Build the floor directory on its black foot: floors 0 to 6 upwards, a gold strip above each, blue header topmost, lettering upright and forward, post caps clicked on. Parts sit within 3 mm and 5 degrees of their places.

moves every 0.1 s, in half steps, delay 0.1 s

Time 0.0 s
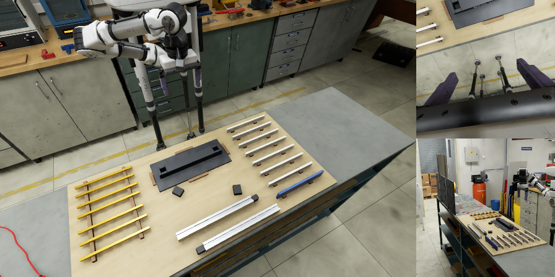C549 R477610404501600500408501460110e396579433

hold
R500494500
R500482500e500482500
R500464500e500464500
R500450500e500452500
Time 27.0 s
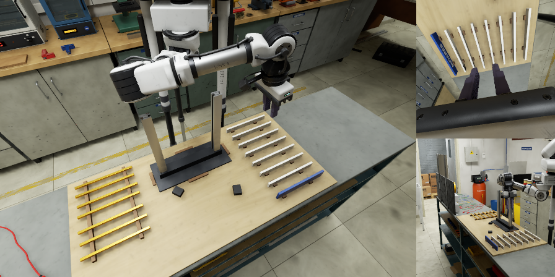C549 R550611373516598508456499590026e452574362

R521604523492500511500
R517604523494500510500
R512604523496500509500
R511602524496500509500
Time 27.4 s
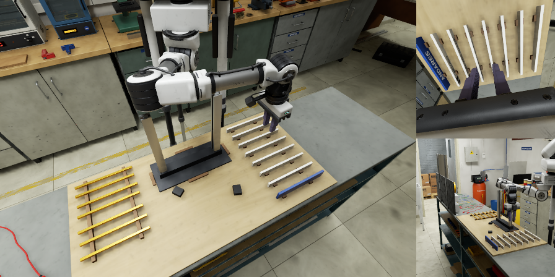C549 R554636378506600503456500590026e461578359

R507592521498500508500
R504570516497500506500
R502536508
R501508502
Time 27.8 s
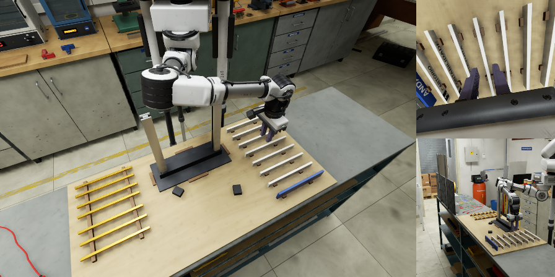C549 R556653382500600501456499590026e469576358

hold
R499500498
R500508500
R502530499
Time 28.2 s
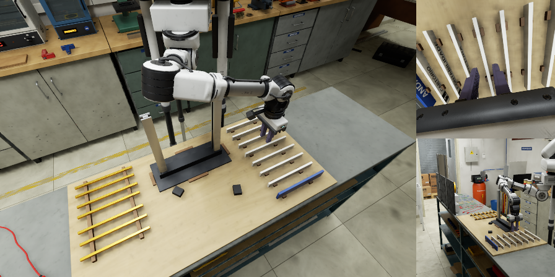C549 R556653382500600501456499590026e470572360

R501552497
R502560499
R502554499
R500540500499502498500
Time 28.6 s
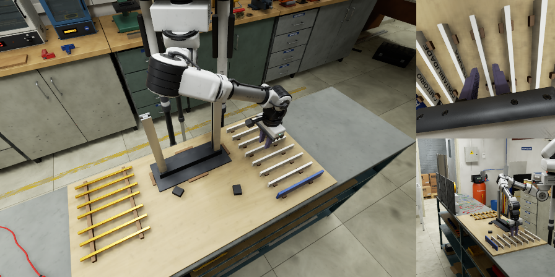C549 R556664382500600501456499590026e475568361

R500526500499502498474
R500510500
R500504500
hold
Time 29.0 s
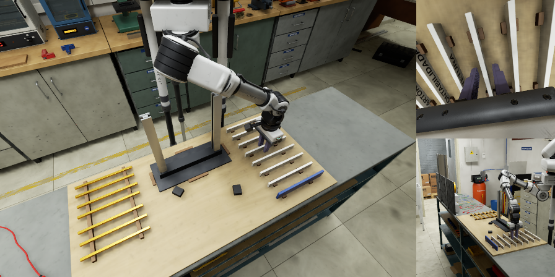C549 R556668382501600500457500590026e481561364

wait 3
R500500500
hold
hold
R499490498
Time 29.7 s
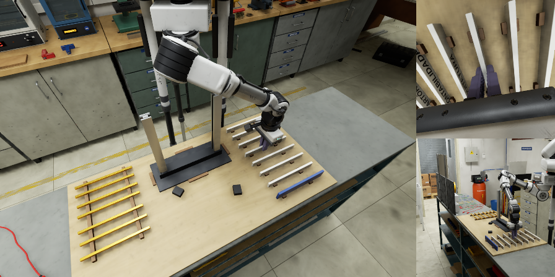C549 R556668382501600500457500590007e481561364

R498462492
R494432480
R487414459500500500500
R479408443
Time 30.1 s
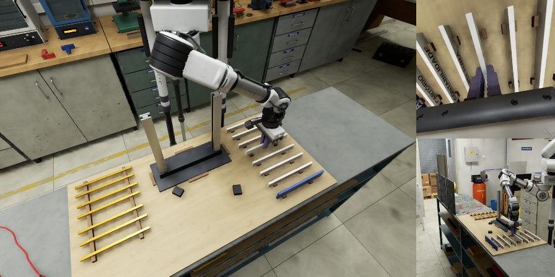C549 R556661380501600500457500590007e477558366

R473406437
R470406439
R464406442
R461406444
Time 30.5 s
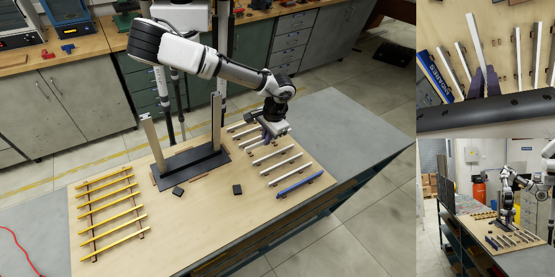C549 R551642368501600500456500590007e465552370

R456406449
R450408454499500503500
R442408459
R435410467
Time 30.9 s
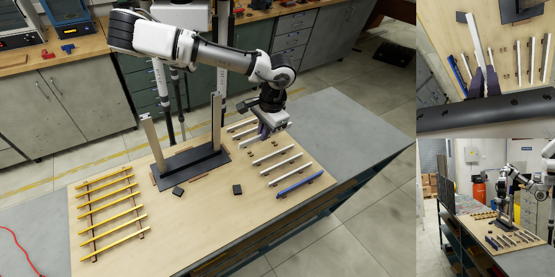C549 R542622357501600500456500590007e453549374

R428416475
R419422485
R410428496499500503500
R404436508
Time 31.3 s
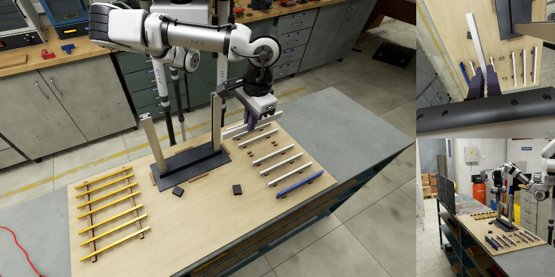C549 R527604351501600500456501590007e441548381

R400446522
R397454528501500502500
R397458533502500504500
R395462534500500504500
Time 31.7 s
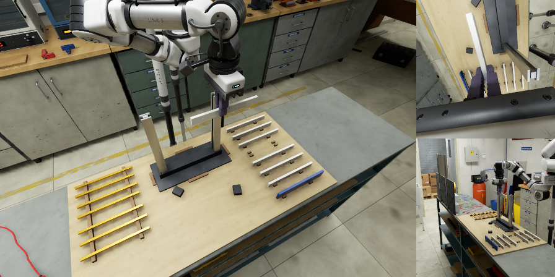C549 R506592354500600499456501590007e425548392

R395466534
R401478531
R425508525
R453530514501500502500
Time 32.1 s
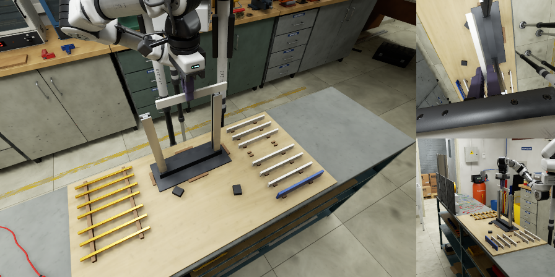C549 R485585361498600498456501590007e411552406

R480526506
hold
hold
hold
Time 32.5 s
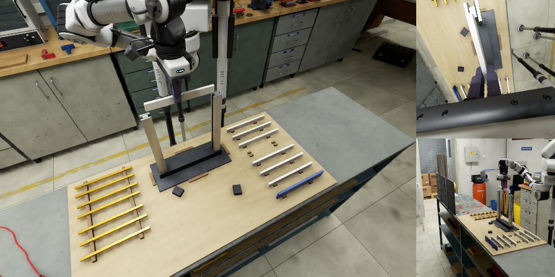C549 R478589363497600498456500590007e406556409

R500510500
R500522500499502498500
R501522502
R506514503
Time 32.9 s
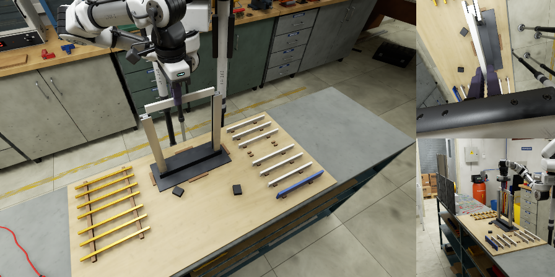C549 R478592363498600498457501590007e405557409

R505510502
R503516501501500497500
R497532499502500495500
R497552499502500495500
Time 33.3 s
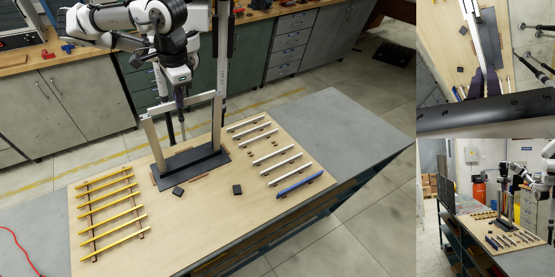C549 R479595363499600498457501590007e405558409

R497574499503500496500
R500592500
R500602500
R500604500
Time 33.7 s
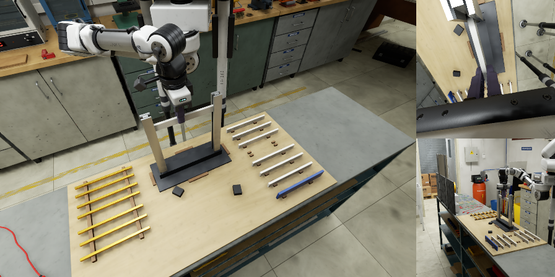C549 R479611363501600500457501590007e401566408

R500602500
R500602500
R500602500
R500602500
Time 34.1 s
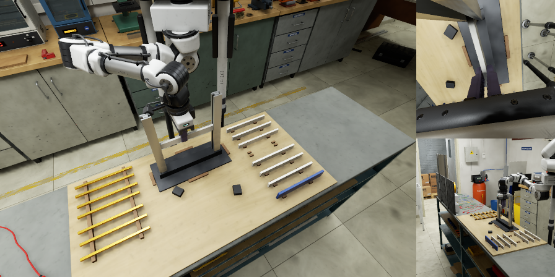C549 R479633363501600500457501590007e398576406

R500600500
R500598500
R500582500
R500560500500500500513
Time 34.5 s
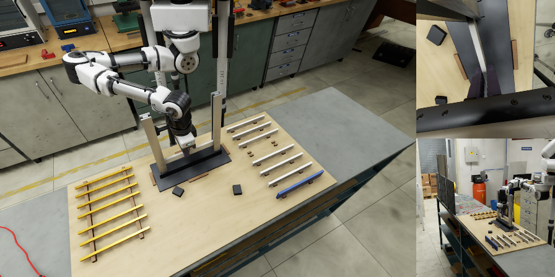C549 R479654363501600500457501590007e397586403

R500532500
R500512500
R500502500
hold
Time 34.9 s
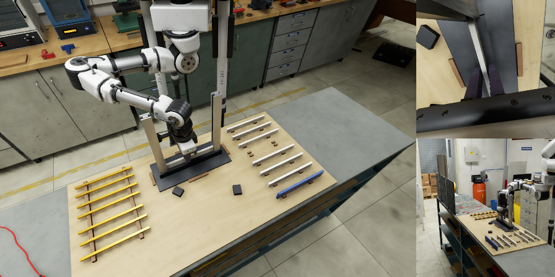C549 R479660363501600500457501590019e397591402

hold
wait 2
R497490499
R495462498
R489434506
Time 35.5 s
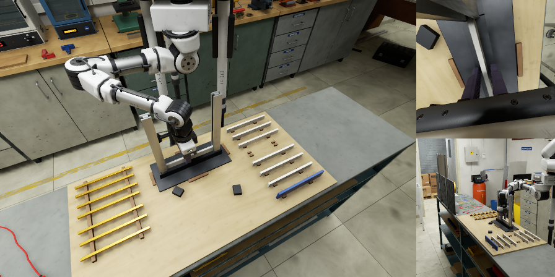C549 R479660363501600500457500590020e397591402

R479418525
R469414544
R458414552500500500500
R450416554500500500506
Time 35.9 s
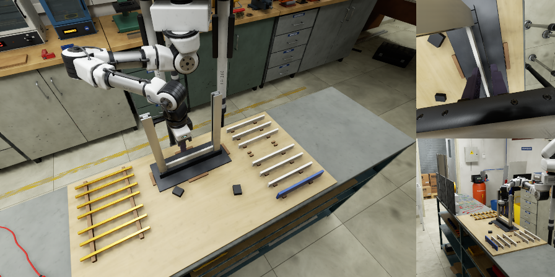C549 R475644367501600500457501590020e394584410

R441422550
R429434541
R412456522
R402482503
